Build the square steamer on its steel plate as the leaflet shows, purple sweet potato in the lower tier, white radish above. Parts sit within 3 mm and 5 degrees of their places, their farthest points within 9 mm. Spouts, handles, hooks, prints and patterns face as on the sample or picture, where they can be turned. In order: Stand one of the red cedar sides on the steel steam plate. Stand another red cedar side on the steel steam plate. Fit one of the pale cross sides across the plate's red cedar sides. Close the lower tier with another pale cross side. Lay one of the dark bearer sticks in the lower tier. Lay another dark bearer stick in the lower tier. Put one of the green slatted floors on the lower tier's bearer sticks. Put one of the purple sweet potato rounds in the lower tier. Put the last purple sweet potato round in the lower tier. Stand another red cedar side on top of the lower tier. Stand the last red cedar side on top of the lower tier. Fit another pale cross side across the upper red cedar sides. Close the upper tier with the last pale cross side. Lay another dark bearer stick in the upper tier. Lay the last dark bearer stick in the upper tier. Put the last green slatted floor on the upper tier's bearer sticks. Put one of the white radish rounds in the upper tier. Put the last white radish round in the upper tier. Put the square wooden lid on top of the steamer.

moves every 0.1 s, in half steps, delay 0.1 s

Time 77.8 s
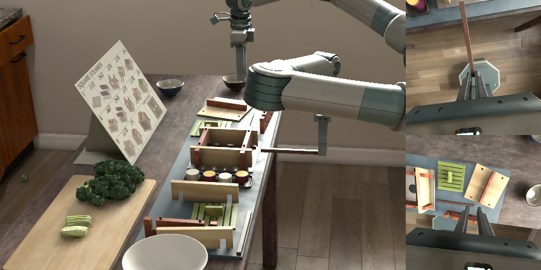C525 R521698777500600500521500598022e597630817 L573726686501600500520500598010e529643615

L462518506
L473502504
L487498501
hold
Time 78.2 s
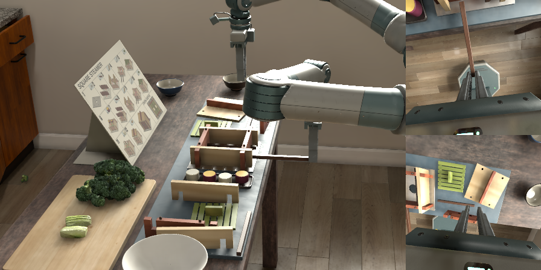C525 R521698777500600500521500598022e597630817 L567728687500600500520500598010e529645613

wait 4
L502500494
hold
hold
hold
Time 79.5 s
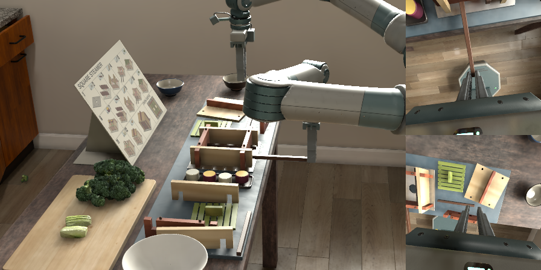C525 R521698777500600500521500598022e597630817 L566729687500600500521500598010e529646613

hold
hold
L498498499
L496496499
L492496502
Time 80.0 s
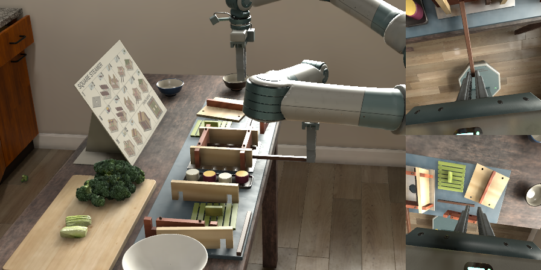C525 R521698777500600500521500598022e597630817 L566729687500600500521500598010e529646613

L490498500
L487498501
L488498499
L493498500
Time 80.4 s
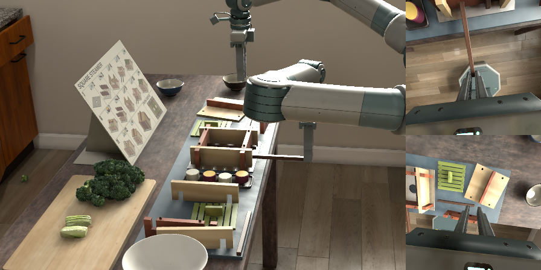C525 R521698777500600500521500598022e597630817 L564728688501600500521500598010e529646612

hold
hold
hold
L482498502
L461498508e501496491
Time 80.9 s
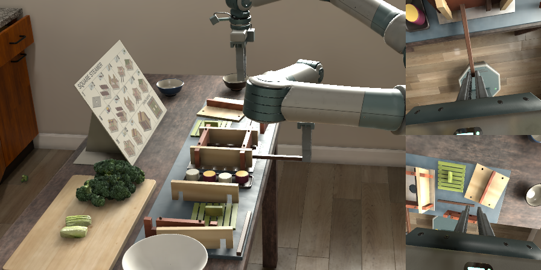C525 R521698777500600500521500598022e597630817 L563728688500600500521500598010e529646612

L434498511e500504486
L419498516501500503500e501502488
L411498517
L408498518
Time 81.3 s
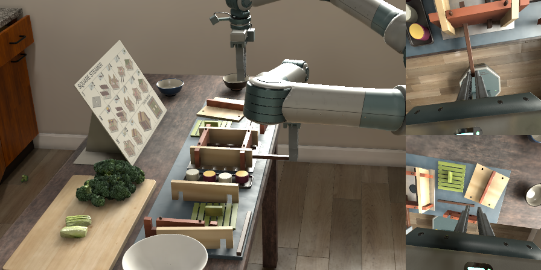C525 R521698777500600500521500598022e597630817 L550728691500600500521500598010e529646610

L414496517
L423498513
L440498510
L458498508
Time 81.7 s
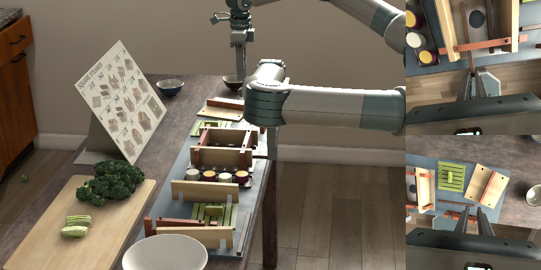C525 R521698777500600500521500598022e597630817 L536728693500600500521500598010e529648610

L478496504
hold
L498498499
hold
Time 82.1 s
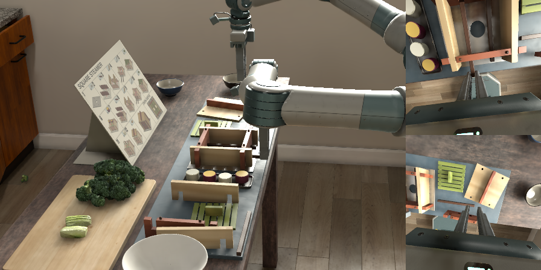C525 R521698777500600500521500598022e597630817 L533728694500600500521500598010e529648610

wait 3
L498498499
L497500501
L493500500
L490500500
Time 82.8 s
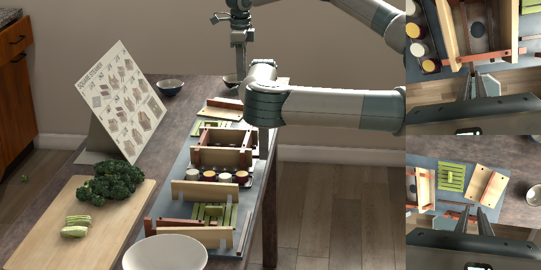C525 R521698777500600500521500598022e597630817 L532728694500600500521500598010e529649610

L488498499
L488498499
L487498501
L487498501
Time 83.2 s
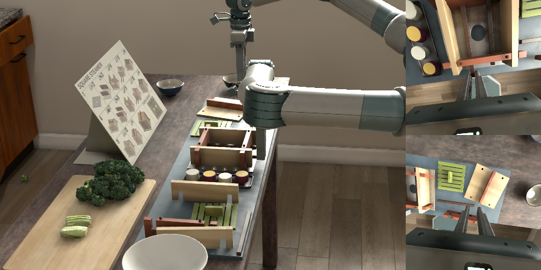C525 R521698777500600500521500598022e597630817 L530729695500600500521500598010e529649610

L489498502e499498504
L489498502e499498504
L487498501e499500504
L487498501e499504504
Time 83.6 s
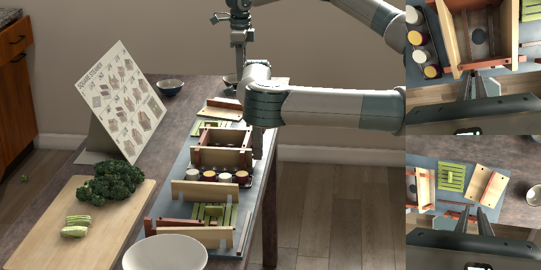C525 R521698777500600500521500598022e597630817 L528729695500600500521500598010e529648611

L487498501e499504504
L487498501
L487498501
L490498500
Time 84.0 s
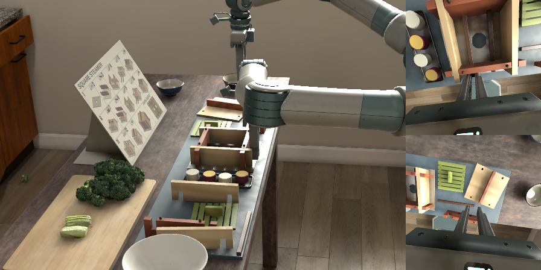C525 R521698777500600500521500598022e597630817 L525729696500600500521500598010e529649612

hold
hold
hold
L503498499500500500510
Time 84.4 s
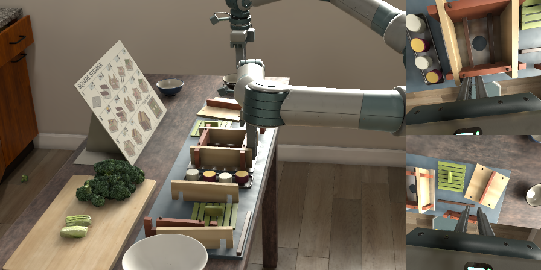C525 R521698777500600500521500598022e597630817 L524729696500600500521500598010e529649612

hold
hold
hold
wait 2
L502476497
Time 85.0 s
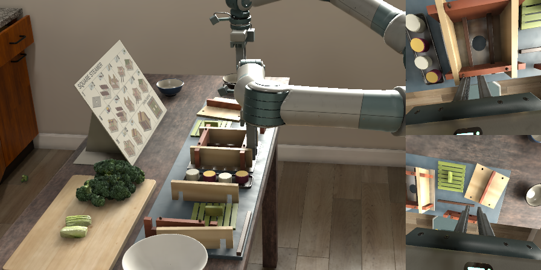C525 R521698777500600500521500598022e597630817 L524729696500600500521500598020e528649612

L502448497
L501416498
L498400492e510446492
L484398467e513446470
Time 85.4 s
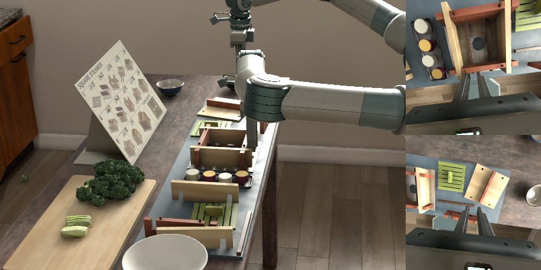C525 R521698777500600500521500598022e597630817 L524717696500600500521500598020e530643611

R499500497 L469412435e516456441
R487508487 L453434405e516478419
R475516473 L444454390e518490409
R458526459 L438466381e521500405
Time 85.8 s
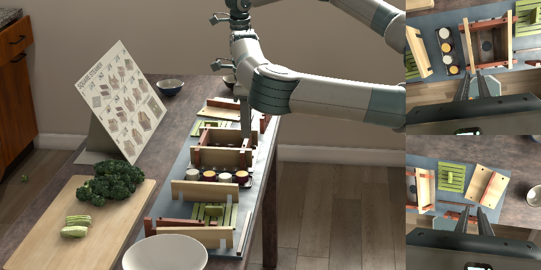C525 R520699776500600500521500598022e595630815 L517704683500600500521500598020e533636599

R446534451 L436470380e523502409
R436544445 L439470379e524504415
R428548439 L440470382e525506420
R427552436 L441470380e525502430
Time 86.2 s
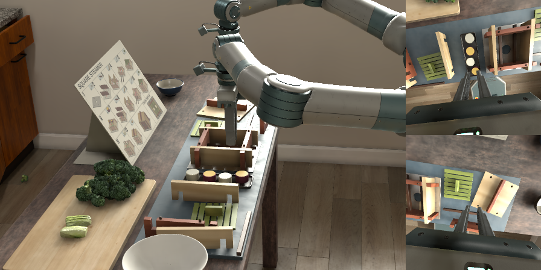C525 R509706767501600500521500598022e584634806 L506699662500600500521500598020e537637582

R429550437 L440470382e526502436
R436548445 L442470389e524502446
R448544455 L449476400500498500500e519504457
R465542469 L463496429
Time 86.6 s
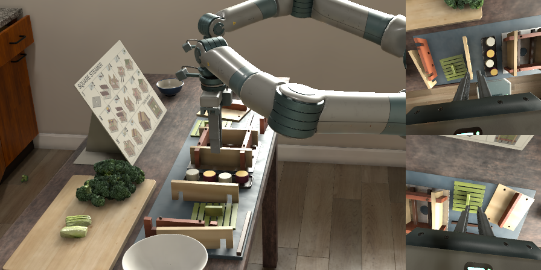C525 R497715757501600500521500598022e573639795 L495695642500600501521499598020e542637571

R481536482 L480516458
R493524493 L492520483
hold
hold
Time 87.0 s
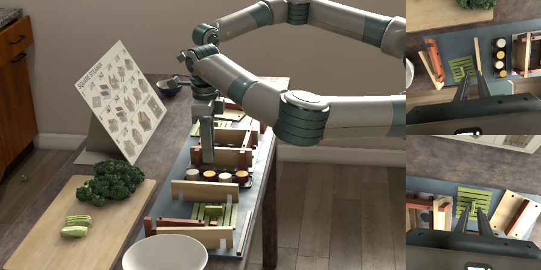C525 R494720754500600500521500598022e571642792 L492697637500600501520499598020e543639568

R503498499
hold
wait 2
L502498504
L504496505
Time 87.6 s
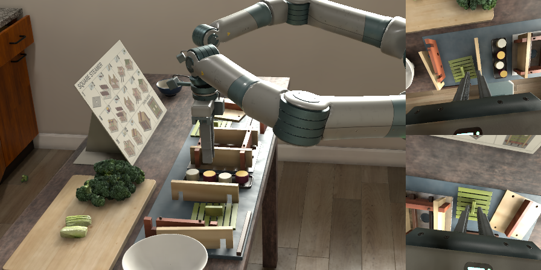C525 R494720754500600500521500598022e570642792 L492697637500600500520500598020e543639568

hold
hold
L502498501
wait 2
R504508501
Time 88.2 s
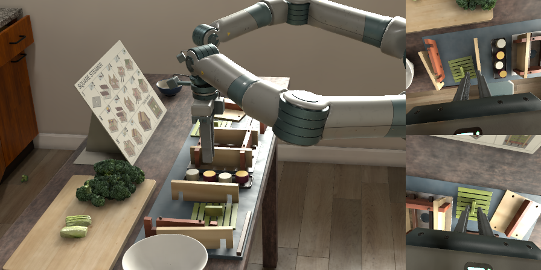C525 R494720754500600500521500598022e570642792 L492697637500600500520500598020e543639569

R506518502
R507528500
R504530501
R504532501
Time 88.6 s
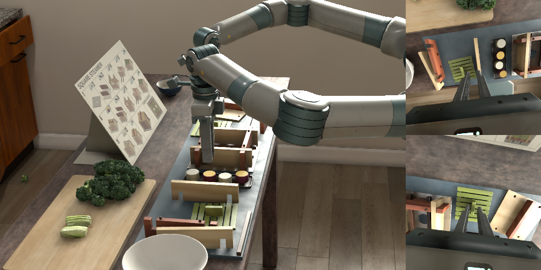C525 R495724754500600500521500598022e570644793 L492697637500600500520500598020e543639569

R502528501
R503522499
R503516499
hold
